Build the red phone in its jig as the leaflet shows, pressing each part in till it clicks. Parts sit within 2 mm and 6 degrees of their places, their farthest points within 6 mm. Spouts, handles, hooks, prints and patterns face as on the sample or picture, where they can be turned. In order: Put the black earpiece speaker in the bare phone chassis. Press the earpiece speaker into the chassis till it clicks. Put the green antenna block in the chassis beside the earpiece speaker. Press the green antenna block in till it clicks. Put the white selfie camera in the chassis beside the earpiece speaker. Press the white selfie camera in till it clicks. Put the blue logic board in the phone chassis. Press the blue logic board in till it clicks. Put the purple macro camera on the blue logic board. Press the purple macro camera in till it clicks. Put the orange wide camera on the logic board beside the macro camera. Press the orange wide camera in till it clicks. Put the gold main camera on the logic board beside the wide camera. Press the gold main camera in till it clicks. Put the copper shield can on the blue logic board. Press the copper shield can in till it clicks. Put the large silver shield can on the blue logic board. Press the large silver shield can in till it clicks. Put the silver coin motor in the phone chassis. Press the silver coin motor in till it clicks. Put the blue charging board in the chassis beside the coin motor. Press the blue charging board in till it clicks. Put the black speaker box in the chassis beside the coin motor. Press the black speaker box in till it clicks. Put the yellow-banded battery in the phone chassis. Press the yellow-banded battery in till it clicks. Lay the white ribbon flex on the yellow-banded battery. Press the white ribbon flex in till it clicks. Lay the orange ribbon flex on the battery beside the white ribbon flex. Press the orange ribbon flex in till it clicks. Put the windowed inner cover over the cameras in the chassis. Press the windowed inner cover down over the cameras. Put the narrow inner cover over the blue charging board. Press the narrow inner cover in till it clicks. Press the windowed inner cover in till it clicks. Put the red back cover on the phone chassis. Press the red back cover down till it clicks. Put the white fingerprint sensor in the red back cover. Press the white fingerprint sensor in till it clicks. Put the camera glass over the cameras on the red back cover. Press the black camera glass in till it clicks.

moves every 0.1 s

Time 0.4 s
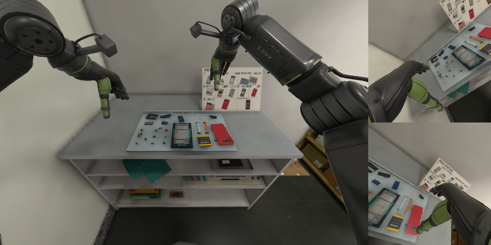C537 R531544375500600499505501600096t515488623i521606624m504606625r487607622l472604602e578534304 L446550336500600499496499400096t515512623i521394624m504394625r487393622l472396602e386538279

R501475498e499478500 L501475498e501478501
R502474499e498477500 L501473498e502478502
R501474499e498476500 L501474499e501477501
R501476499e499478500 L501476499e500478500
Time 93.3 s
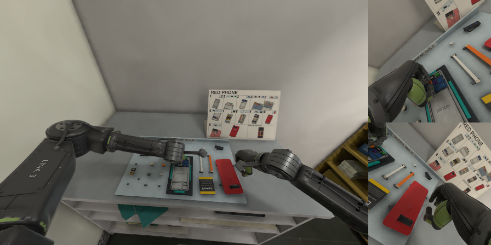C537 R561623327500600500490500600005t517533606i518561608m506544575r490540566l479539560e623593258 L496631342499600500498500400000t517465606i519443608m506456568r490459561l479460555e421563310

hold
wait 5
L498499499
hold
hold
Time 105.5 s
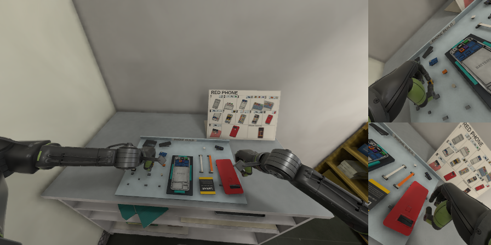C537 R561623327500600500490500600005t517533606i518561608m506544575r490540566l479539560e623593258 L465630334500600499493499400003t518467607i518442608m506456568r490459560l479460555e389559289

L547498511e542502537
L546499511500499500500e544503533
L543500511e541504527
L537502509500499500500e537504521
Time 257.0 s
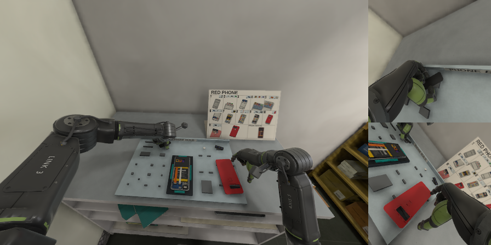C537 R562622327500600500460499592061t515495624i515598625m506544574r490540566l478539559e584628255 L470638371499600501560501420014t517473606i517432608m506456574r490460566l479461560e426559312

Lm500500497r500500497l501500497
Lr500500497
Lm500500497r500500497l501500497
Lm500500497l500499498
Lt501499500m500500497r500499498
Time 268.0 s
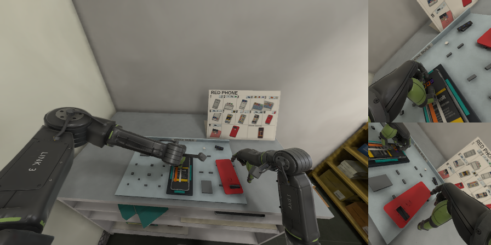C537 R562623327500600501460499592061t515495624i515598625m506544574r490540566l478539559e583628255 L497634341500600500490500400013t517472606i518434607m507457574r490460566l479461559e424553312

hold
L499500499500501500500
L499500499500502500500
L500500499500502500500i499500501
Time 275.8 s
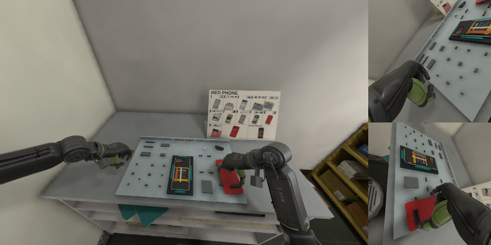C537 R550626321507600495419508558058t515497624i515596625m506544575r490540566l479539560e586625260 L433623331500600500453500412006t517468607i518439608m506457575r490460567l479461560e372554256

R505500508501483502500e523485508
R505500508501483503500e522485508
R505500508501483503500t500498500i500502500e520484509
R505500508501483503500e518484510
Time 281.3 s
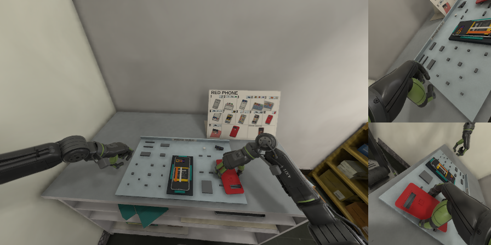C537 R552634328499600500400499492074t515501624i524589625m506590625r490540561l479540555e602611269 L433623331500600500452500412006t517468607i518439608m506457575r490460567l479461560e372554256

hold
R501497499r500501497l500501498
R501496499
R500494499
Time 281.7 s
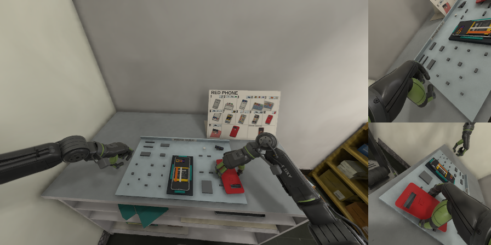C537 R552633328499600500400499492074t515501624i524590625m507590625r490541557l479541552e602611269 L433623331500600500452500412006t517468607i518439608m506457575r490460567l479461560e372554256

R500492499500499500500r499501499l500501499
R500492499500495500500
R499494499500490500500e504489510
R497494500500485500500r500501499l500501499e506484514
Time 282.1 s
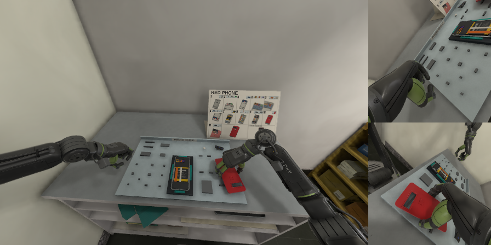C537 R551631328499600500402499481074t515501624i524590625m507590625r490541557l478541552e603608272 L433623331500600500452500412006t517468607i518439608m506457575r490460567l479461560e372554256

R496493500500483500500e503483517
R492492499500482500500e500484518
R490493499501481500500e497484519
R489494500501481500500e495485519
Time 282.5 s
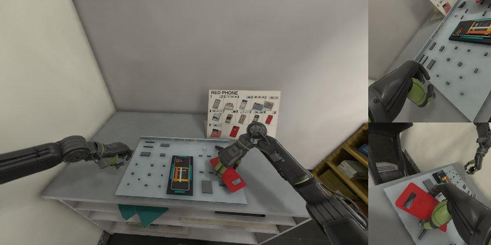C537 R548628328499600500411499455074t515501624i524590625m507590625r490542556l478542551e603601279 L433623331500600500452500412006t517468607i518439608m506457575r490460567l479461560e372554256

R488495500500482500500e493485519
R487496499500482500500e492485519
R487496499500482500500e491485518
R488496500500482500500e490485518
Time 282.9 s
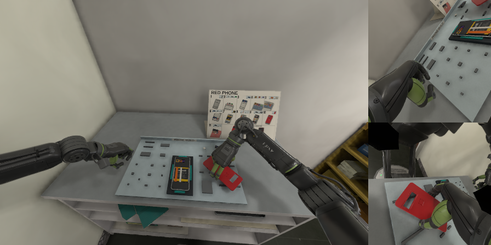C537 R542627328499600500426499433074t515501624i524590625m507590625r490542556l478542551e599595287 L433623331500600500452500412006t517468607i518439608m506457575r490460567l479461560e372554256

R488497500500482500500e489485518
R488497500500482500500e488485517
R488497499501482500500e486485517
R488498499501482500500e486485516
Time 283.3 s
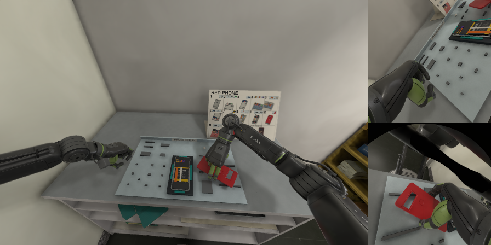C537 R537626328499600500447500415074t515501624i524590625m507590625r490542556l478542551e594588295 L433623331500600500452500412006t517468607i518439608m506457575r490460567l479461560e372554256

R488498499500482500500e484485516
R488498500500482500500e483485515
R488498500500481500500e482484514
R488499499500481500500e482483514
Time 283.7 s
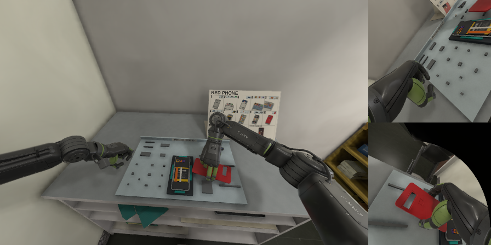C537 R531626328499600499473499404074t515501624i524590625m507590625r490542556l478542551e587582301 L433623331500600500452500412006t517468607i518439608m506457575r490460567l479461560e372554256

R488498499500482500500t502512501i499494501r500501500e481484513
R488498499501482500500e481484512
R488498499501482500500e480485511
R488499500500482500500e478486510
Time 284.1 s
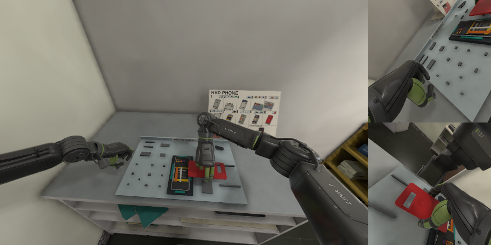C537 R526625328500600500500500400074t517502625i523590626m507590625r490543556l478542551e579574306 L433623331500600500452500412006t517468607i518439608m506457575r490460567l479461560e372554256

R488499500500482500500e478485509
R488499499500482500500e478485508
R488499499500482500500e477486507
R489499499500482500500t499512500e476485507
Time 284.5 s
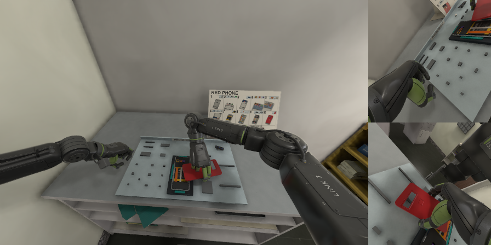C537 R520625328500600499528499404074t517502625i523590626m507590625r490543556l478542551e570568309 L434623331500600500452500412006t517468607i518439608m506457575r490460567l479461560e372554256

R489499499501482500500e477484506
R488499500501482500500e477486504
R488499500500482500500e475488503
R489499499500482499500
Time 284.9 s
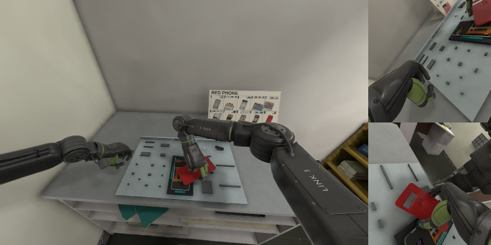C537 R515626328500600500553500415074t516502624i523590626m507590625r490543556l478542551e560563310 L434624331500600500452500412006t517468607i518439608m506457575r490460567l479461560e372555256

R489500499500481500500
R489501499500481500500
R488499500500482500500
R488499500501482500500e483502499
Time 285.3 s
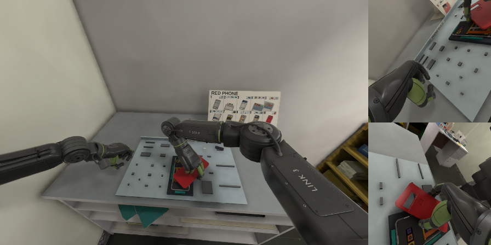C537 R509626328500600499574499433074t516502624i523590626m507590625r490543556l478542551e552561310 L434624331500600500452500412006t517468607i518439608m506457575r490460567l479461560e372554256

R489499500501482500500e485506499
R489500499500482500500
R488500499500482500500
R489500500500482499500
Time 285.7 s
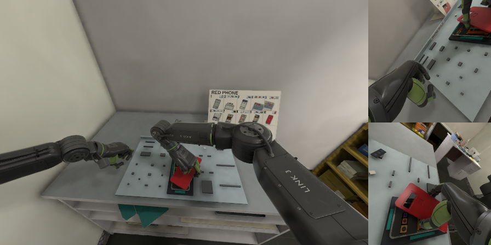C537 R504626328501600500590499456074t516502624i523590626m507590625r490543556l478542551e546561309 L434623331500600500452500412006t517468607i518439608m506457575r490460567l479461560e372554256

R489500500500482500500
R490501499500482500500e489502498
R491501499500482500500e492505498
R493501499500483500500e495503498
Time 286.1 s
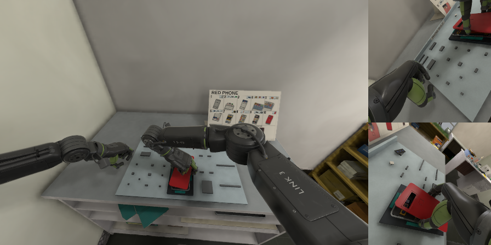C537 R500627329501600500598499482074t515502624i523590626m507590625r490543556l478542551e542562309 L434623331500600500452500412006t517468607i518439608m506457575r490460567l479461560e372554256

R496501499501485500500
R498500499501489500500
R500500499500494500500e499503500
R501499499500497500500
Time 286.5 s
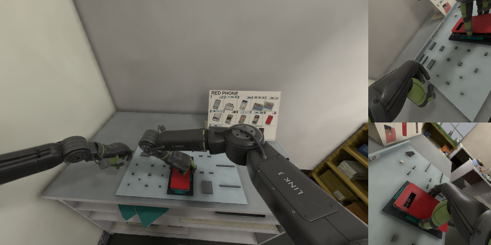C537 R498628329501600500600499496074t515502624i523590626m507590625r490543556l478542551e541562308 L434623331500600500452500412006t517468607i518439608m506457575r490460567l479461560e372554256

hold
hold
hold
hold
R502502500
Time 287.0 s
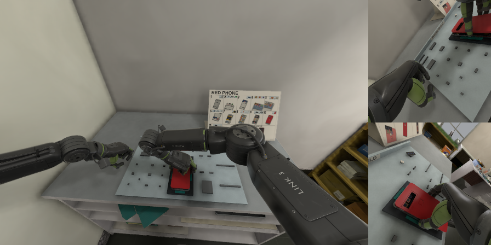C537 R499627329502600500600499497074t515502624i523590626m507590625r490543556l478542551e542562308 L434623331500600500452500412006t517468607i518439608m506457575r490460567l479461560e372554256

R502505501499500500500
R502505501
R501504500
R501502499
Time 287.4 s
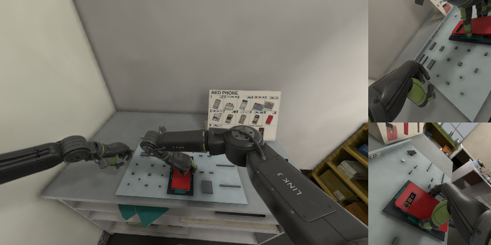C537 R499630329502600499600498497074t515502624i523590626m507590625r490543556l478542551e541564308 L434623331500600500452500412006t517468607i518439608m506457575r490460567l479461560e372554256

R501501499
hold
Rt500509501i500495500m500495500
Rt500503500i500498500m500498500
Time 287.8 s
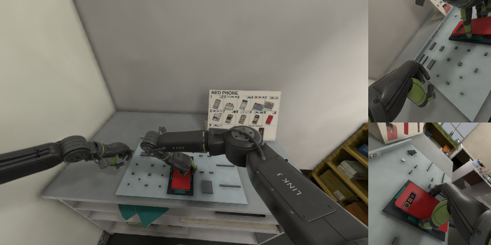C537 R499630329502600499600498497074t515501624i524590626m507590625r490543556l478542551e541564308 L434623331500600500452500412006t517468607i518439608m506457575r490460567l479461560e372554256

R500498499t500499500i500501500m500501500
Rt500497500i500504500m500504500
Rt500496500i500506500m500506500
R501498499t500496500i500506500m500506500r500498503l501498503
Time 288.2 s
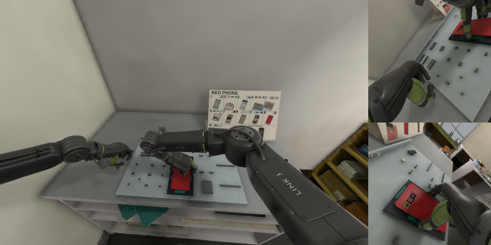C537 R499630329502600499600498497083t515497624i524595626m507595625r490543556l478542551e541564308 L434623331500600500452500412006t517468607i518439608m506457575r490460567l479461560e372554256

R501496499t500498500i500503500r500498506l501497504
R501494499i500501500r500499504l500499504
R501494499r500500502l500499502
R501494499r500500502l500500502
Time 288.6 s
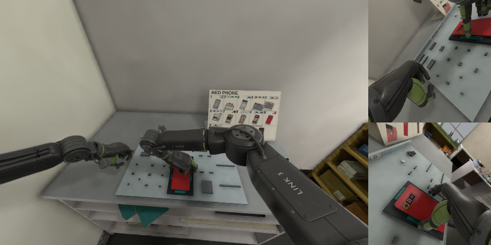C537 R499628329502600499600498497087t515496624i524597626m507597625r490541561l478540555e541563308 L434623331500600500452500412006t517468607i518439608m506457575r490460567l479461560e372554256

R501493499
Rr500500502l500500502
Rr500500502
Rr500500502l500500502
Rr500500502
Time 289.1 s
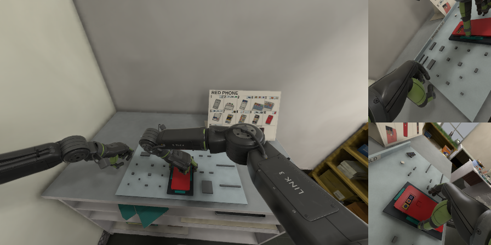C537 R499627329502600499600498497087t515496624i524597626m507597625r490541564l478540558e542562309 L434623331500600500452500412006t517468607i518439608m506457575r490460567l479461560e372554256

hold
Ri499502500m499494499l501500501
Rt500497500i496504500m498473492
Rt500494500i494507499m499452471
Rt500493499i493506498m500455455r500499501l500499501
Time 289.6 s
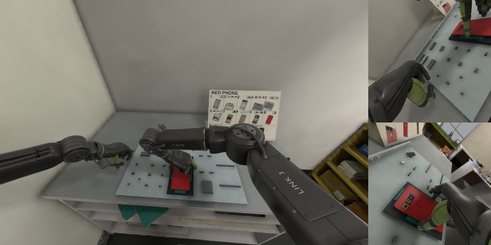C537 R499627329502600499600498497078t515493624i520602625m504569616r490541565l479540559e541562308 L434623331500600500452500412006t517468607i518439608m506457575r490460567l479461560e372554256

Rt500495499
hold
Rm500498493
Rm501500495
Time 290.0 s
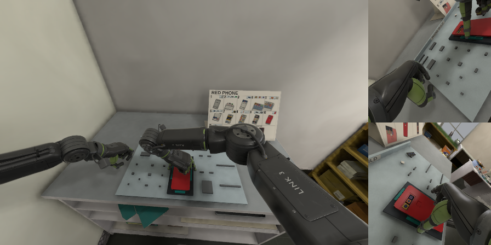C537 R499627329502600499600498497071t515488623i515605624m506543579r490540566l478539560e541562308 L434623331500600500452500412006t517468607i518439608m506457575r490460567l479461560e372554256

hold
hold
Rm500500499
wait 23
R501500498t500508502i500486502
R501501498t500512501i500482498
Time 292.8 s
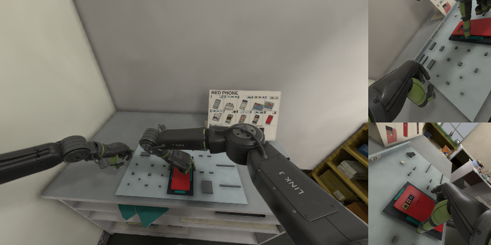C537 R499627329502600499600498497069t515489623i515602624m506543574r490540566l478539560e541562308 L434623331500600500452500412006t517468607i518439608m506457575r490460567l479461560e372554256

R501502499t500514501i500484496
R501502499t500511497i500487485
R501502499t500510492i501489485
R501501498500500501500t500512484i500494490
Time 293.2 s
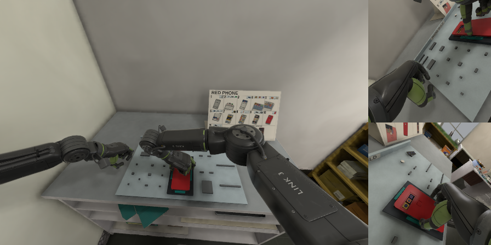C537 R499628329502600499600498497041t515506622i516579612m506543574r490540566l478539560e541563308 L434623331500600500452500412006t517468607i518439608m506457575r490460567l479461560e372554256

Rt500510485i500497495
Rt500506495i500499499
Rt500505502i501492497m500500498r500500498l501501498
R501500499t500501499i500499500m499500500r499500500l501500500
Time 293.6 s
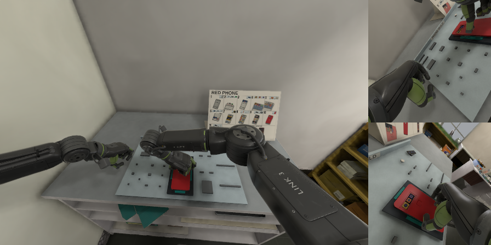C537 R499629329501600499600499497028t516516611i516575607m506543574r490540566l479539560e542563309 L434623331500600500452500412006t517468607i518439608m506457575r490460567l479461560e372554256

Rt500505497i501495499m500500499r500500499l500500499
R501499499t500500495i499504501m500500501r500500501l500500501
hold
hold
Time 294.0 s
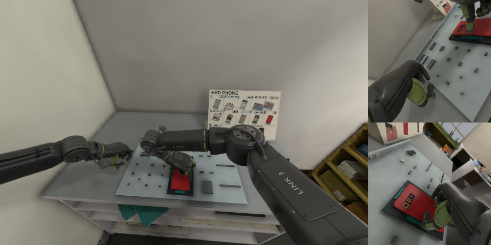C537 R499629329501600499600499497026t516518607i516575607m506543574r490540566l479539560e542563308 L434623331500600500452500412006t517468607i518439608m506457575r490460567l479461560e372554256

R501499498
R501501498501500501500
R500502498
R500503499
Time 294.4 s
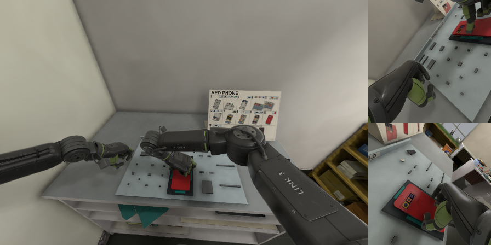C537 R499629329500600500600500497028t516517606i516576608m506543574r490540566l479539560e542563309 L434623331500600500452500412006t517468607i518439608m506457575r490460567l479461560e372554256

R501503499
R501504499
R501505498e499508499
R501506498e498512499
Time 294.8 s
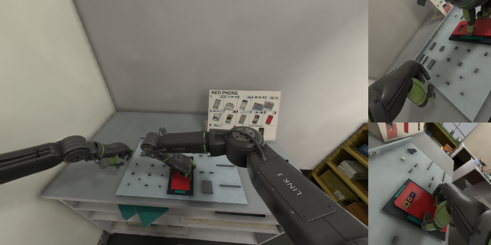C537 R499632329500600500600500497028t516517606i516576608m506543574r490540566l479539560e542565308 L434623331500600500452500412006t517468607i518439608m506457575r490460567l479461560e372554256

R501506499e500512498
R501505500e500509498
R501505499
R501507499
